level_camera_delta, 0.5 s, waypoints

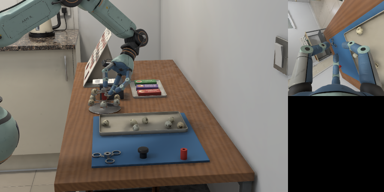R -127 474 1607, -37 62 -70, 72 66 21, 37, tips 0 -27 147, 23 13 146, -23 13 147. Base. Camera 637, 0 30 95, 100 1 0

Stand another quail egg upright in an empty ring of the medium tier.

R560534488542569467501t500500500i501500500m499500500 B500500500
